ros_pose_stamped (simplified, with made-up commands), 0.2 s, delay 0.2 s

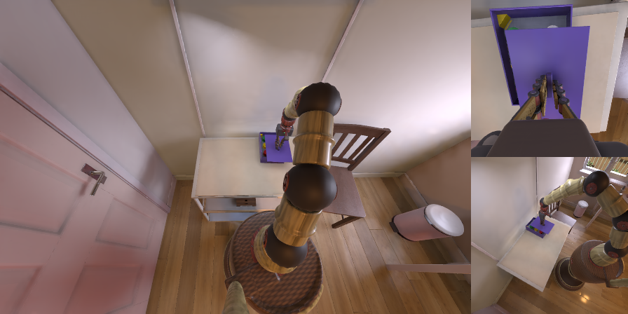R 543 -365 119, 1 0 -100, -42 -91 0, 12. Base. Camera 44 159 951, 52 -22 -83, -38 -92 0
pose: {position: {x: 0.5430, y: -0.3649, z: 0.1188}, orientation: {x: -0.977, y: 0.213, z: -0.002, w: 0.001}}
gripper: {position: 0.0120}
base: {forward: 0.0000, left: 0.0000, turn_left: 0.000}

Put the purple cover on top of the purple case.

pose: {position: {x: 0.5526, y: -0.3627, z: 0.1192}, orientation: {x: -0.977, y: 0.213, z: -0.003, w: 0.001}}
gripper: {position: 0.0000}
base: {forward: 0.0002, left: 0.0000, turn_left: 0.000}
